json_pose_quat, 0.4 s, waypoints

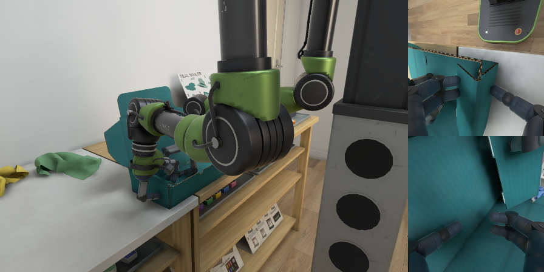R 435 -12 24, 32 59 -74, 34 66 67, 42, tips 0 -30 129, 12 29 131, -12 29 131. L 353 95 40, 0 -48 -88, 2 88 -48, 45, tips 0 30 130, 12 -32 130, -12 -32 131. Base. Camera -161 576 436, 58 -75 -32, -79 -61 -1
{"right": {"position": [0.435, -0.012, 0.024], "rotation": [0.092, 0.221, 0.906, 0.348], "gripper": 0.042, "thumb": [0.000, -0.030, 0.129], "index": [0.012, 0.029, 0.131], "middle": [-0.012, 0.029, 0.131]}, "left": {"position": [0.353, 0.095, 0.040], "rotation": [0.001, 0.008, 0.969, -0.247], "gripper": 0.045, "thumb": [0.000, 0.030, 0.130], "index": [0.012, -0.032, 0.130], "middle": [-0.012, -0.032, 0.131]}, "base": [0.000, 0.000, 0.000]}

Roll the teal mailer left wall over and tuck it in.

{"right": {"position": [0.433, -0.012, 0.015], "rotation": [0.090, 0.223, 0.903, 0.356], "gripper": 0.058, "thumb": [0.000, -0.048, 0.134]}, "left": {"position": [0.352, 0.092, 0.043], "rotation": [-0.001, 0.007, 0.959, -0.282], "gripper": 0.027, "index": [0.012, -0.024, 0.131], "middle": [-0.012, -0.027, 0.131]}}
